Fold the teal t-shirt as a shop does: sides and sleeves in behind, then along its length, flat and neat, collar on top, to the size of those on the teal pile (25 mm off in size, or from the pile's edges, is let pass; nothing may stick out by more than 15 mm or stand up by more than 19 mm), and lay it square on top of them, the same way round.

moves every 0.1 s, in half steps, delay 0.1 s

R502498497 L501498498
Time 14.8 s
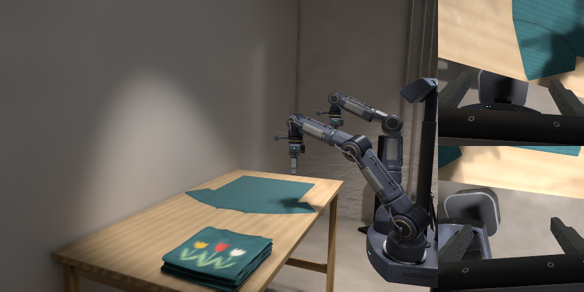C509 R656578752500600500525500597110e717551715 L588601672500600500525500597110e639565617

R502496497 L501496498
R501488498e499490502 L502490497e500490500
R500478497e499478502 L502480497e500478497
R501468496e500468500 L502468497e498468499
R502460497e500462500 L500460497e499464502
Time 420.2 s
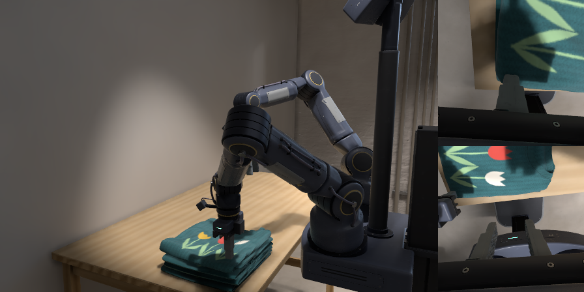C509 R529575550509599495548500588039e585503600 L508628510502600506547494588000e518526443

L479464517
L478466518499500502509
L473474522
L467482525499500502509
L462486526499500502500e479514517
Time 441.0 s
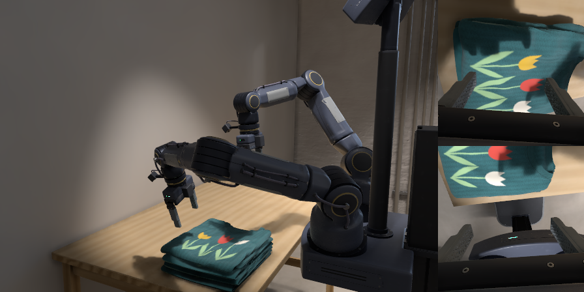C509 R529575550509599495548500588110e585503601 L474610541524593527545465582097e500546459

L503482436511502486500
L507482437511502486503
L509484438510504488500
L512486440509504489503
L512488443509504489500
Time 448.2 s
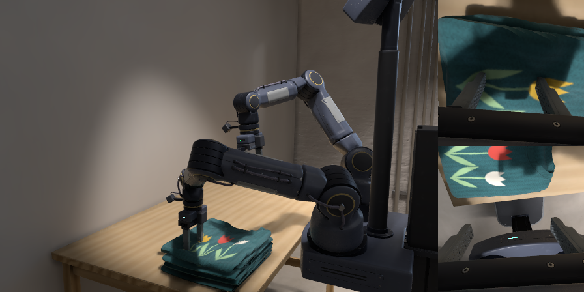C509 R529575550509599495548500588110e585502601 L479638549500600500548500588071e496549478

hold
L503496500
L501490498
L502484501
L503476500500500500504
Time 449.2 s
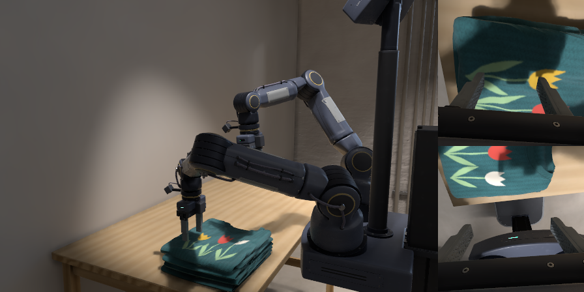C509 R529575550509599495548500588110e585502601 L479628547502600502548497588078e497545475

L498450478508500493505
L498450468509500489500
L498450460510500488505
L498452452511500486500e515498443
L500452446512502484505
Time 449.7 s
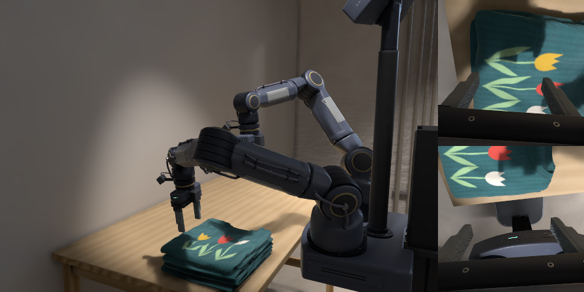C509 R529575550509599495548500588110e585503601 L477613538512599511547484587088e502540461

L502452443512502484500
L503450441512502484505
L505448443512502484500
L505452445512502484503
L507452447511502486500
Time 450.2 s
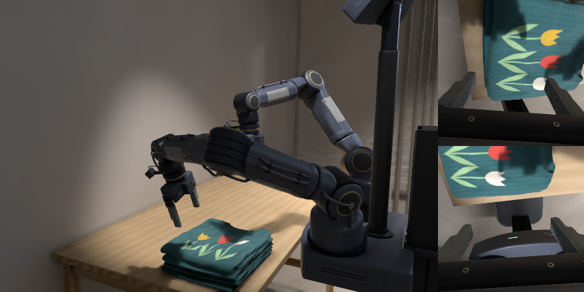C509 R529575550509599495548500588110e585503601 L478602524525594522545469584101e507538449

L508454448510504488503e519502464
L510454449508504486500
L510458449508502486503
L512460453509502489500
L512464456507504491500
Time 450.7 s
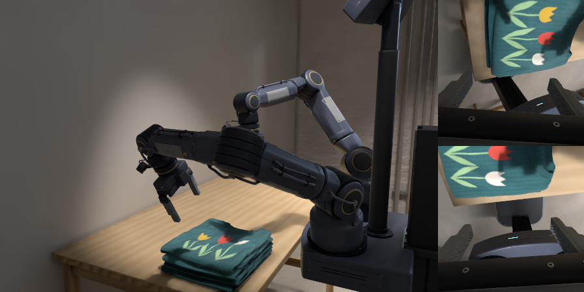C509 R529575550510599495548500588110e585502601 L479589509538588530542455579107e515537437

L513466459506504489500
L511468460506502489503
L509472466506502492500
L510476472505502494500
L507486485
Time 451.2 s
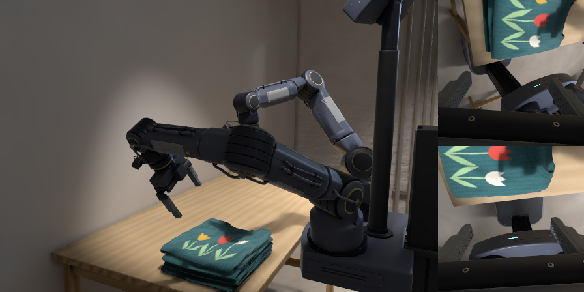C509 R529575550509599495548500588110e585502601 L481582499545583534540447575110e519535433

L507494495
hold
hold
R498510496502502501497
R493522489502506501492e481512498
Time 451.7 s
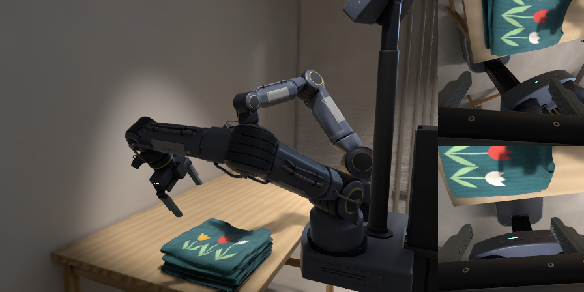C509 R529575550509599495548500588110e585502601 L482581498546582534540447575110e519535433

R488532486500508503500
R486536486500510503487
R487538484500512503500
R485542483502512504494
R484546482502512504500
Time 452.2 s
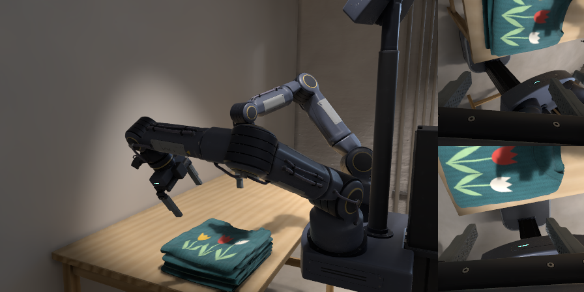C509 R525586545507600496556500583091e578506598 L482581498545582534540447575110e519535433

R482548481503512502493
R481552482502514504500
R481554482502514504493
R481554482502516504500
R478554480502516504493e463528478
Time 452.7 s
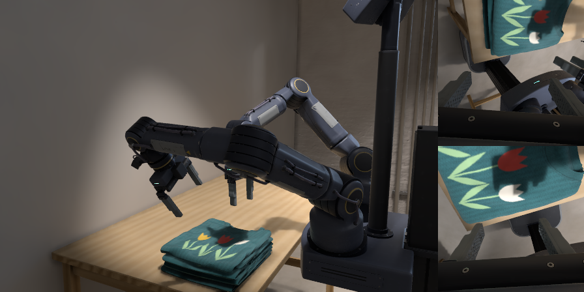C509 R520598541504600497565499576077e571509593 L482581498545582534540447575110e519535433

R477556481502518504500
R478554483503518505493
R481552485503516505500
R484552488503514502496
R488550490502510501500
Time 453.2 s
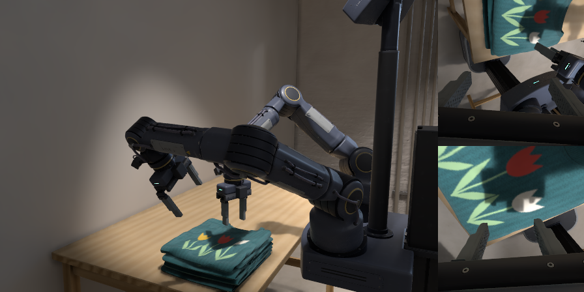C509 R513613536501600500576500565059e562516586 L482581498545582534540447575110e519535433

R492550494500508503497
R495544496499508502500
R498542496500506500500
R500536497500504500500
R500532500
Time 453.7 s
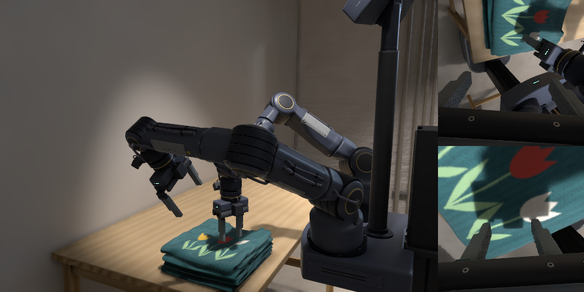C509 R511626534501600500581499559056e556522581 L482581498545582534540447575110e519535433

R502526501e488518503
R502520501499500502497
R503518500
R503518500
R503516500
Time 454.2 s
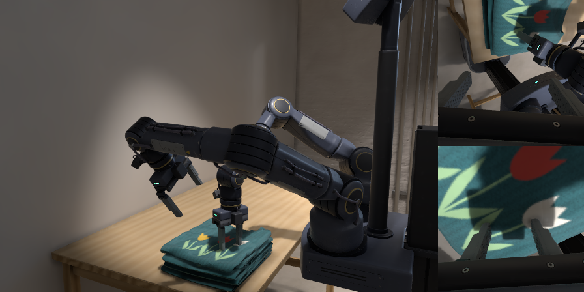C509 R511633534500600500581500558056e553526580 L482581498545582534540447575110e519535433

R502516501
R503516502
R502514501
R502510501
R503508500
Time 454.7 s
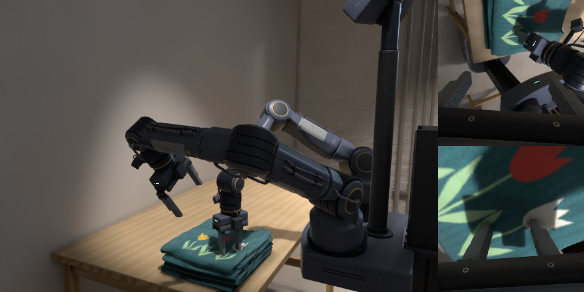C509 R511637534500600500581500558053e552529579 L482581498545582534540447575110e519535433

hold
hold
hold
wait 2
R502496501
R502492501
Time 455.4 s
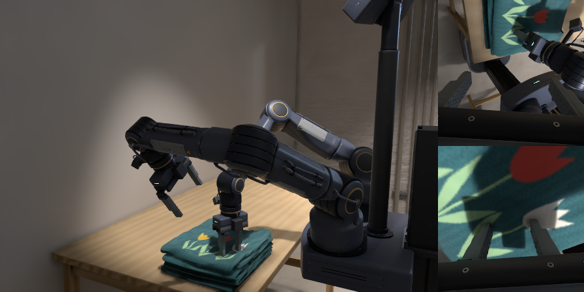C509 R511637534500600500581500558053e552529579 L482581498546582534540447575110e519535433

R504484501
R504478501
R506472502
R506470505500498500503
R511470509500496500500
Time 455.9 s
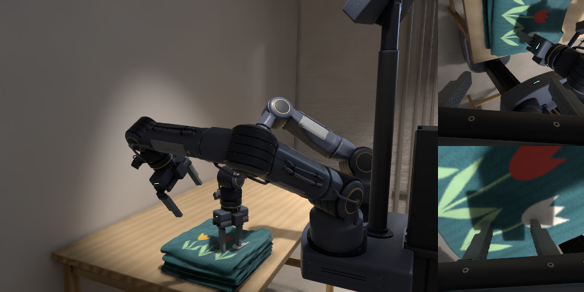C509 R511632535500600500581500559053e554525580 L482581498546582534540447575110e519535433

R514470511500494500500
R523476516500490500500
R529482521500488500503
R537486527500484500500e519484531
R542490531500480500503e521484535
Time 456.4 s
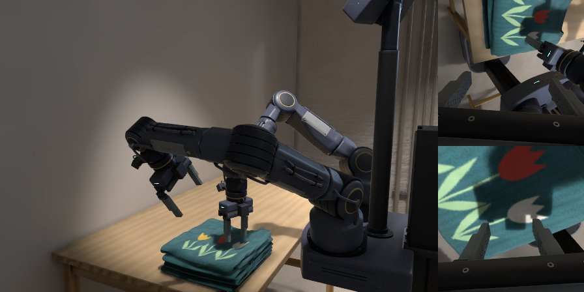C509 R516627538500600500576500565059e558521584 L482581498546582534540447575110e519535433

R542494534500480500500e519486533
R541498532500480500503e520486529
R539502534500480500500e519490528
R536506532501482498500e516494525
R532510528500486500500e511496522
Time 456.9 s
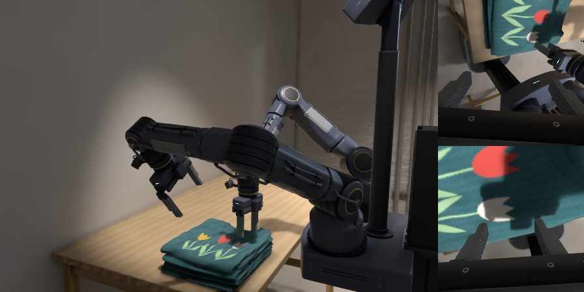C509 R526626547500600500563500578065e564517592 L482581498546582534540447575110e519535433

R525512520500490500500e504500514
R517516517500494500500
R511520512500496500500
R508522506
R503520502
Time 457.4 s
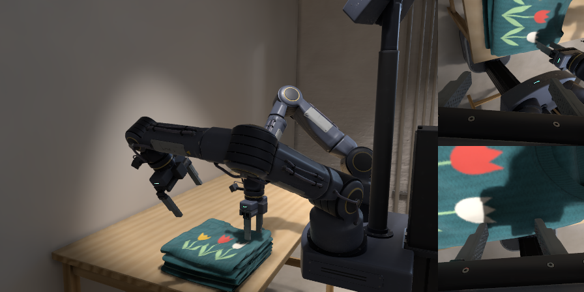C509 R531631551500600500557500582065e565517596 L482581498546582534540447575110e519535433

R502518501
R502516501
R502514501
R502514501
R502512501
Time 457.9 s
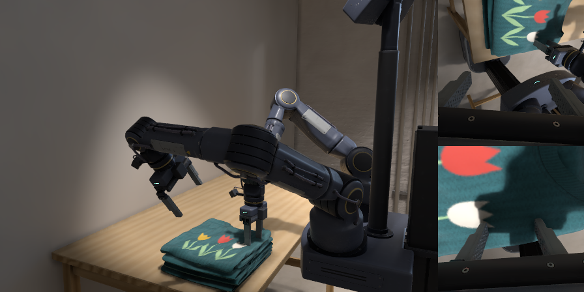C509 R531636552500600500557500582065e562519595 L482581498545582534540447575110e519535433

R502512501
R502510501
R502506501
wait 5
R503498500
R503492500
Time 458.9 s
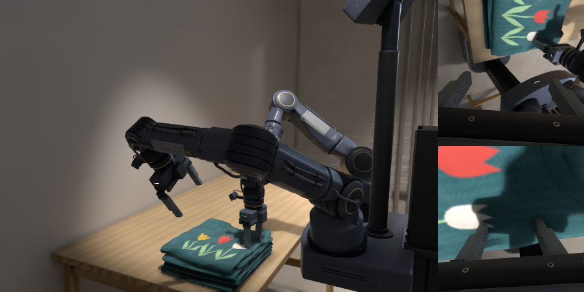C509 R531638552500600500557500582065e561521594 L482581498545582534540447575110e519535433

R502484501
R502476501500500500505
R503466500500498500500
R503460500500498500510
R503452500500498500500
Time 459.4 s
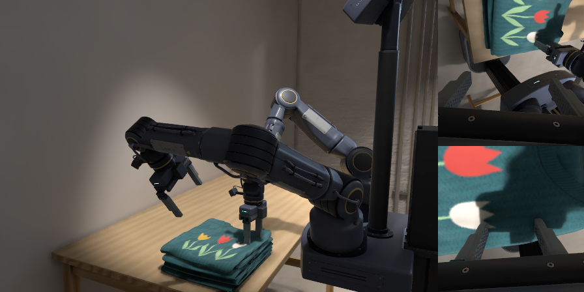C509 R530633552500600500556500583065e564518595 L482581498546582534540447575110e519535433

R503446500498496499515e525482517
R502438497498496499500e526484518
R502434497500496497506
R501428496500496497500
R501428493498498496506
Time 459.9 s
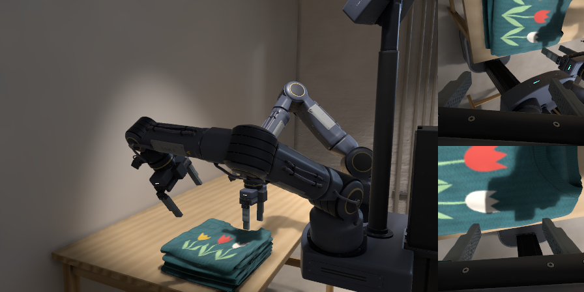C509 R530616551502600499553500585087e573511599 L482581498546582534540447575110e519535433

R501424493497498498500
R500422490497498498506
R502424488498498496500
R502424488498496496504e514488501
R502424488498496496500e513492503
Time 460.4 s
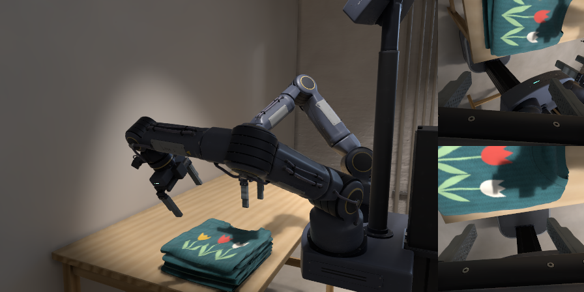C509 R530596548505600497551500586103e580505600 L482581498546582534540447575110e519535433

R500426490497498495503
R502428488497498495500
R502432488497496495503
R503438490498496496500
R502444491498498496500
